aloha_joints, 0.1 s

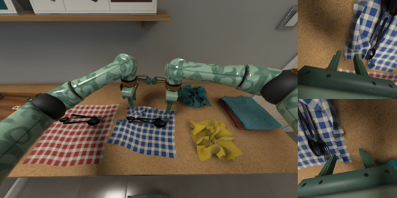R joints 102 26 -96 92 121 -100 14, 539 -101 864, 0 2 -100, 99 -14 0, 67. L joints 85 19 -68 85 118 -130 9, 557 86 872, 1 0 -100, -99 15 -1, 38. Torso joints 229. Base. Head 0 46. Camera 195 0 1264, 70 0 -72, 0 -100 0
[1.477, 0.332, -1.187, 1.488, 2.052, -2.271, 0.152, 0.35, 1.788, 0.457, -1.669, 1.600, 2.104, -1.746, 0.250, 0.61, 0.229, 0.000, 0.000, 0.000, 0.001, 0.799]

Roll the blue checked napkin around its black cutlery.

[1.436, 0.327, -1.161, 1.480, 2.017, -2.279, 0.141, 0.35, 1.770, 0.456, -1.671, 1.597, 2.083, -1.734, 0.245, 0.60, 0.230, 0.000, 0.000, 0.000, 0.001, 0.798]
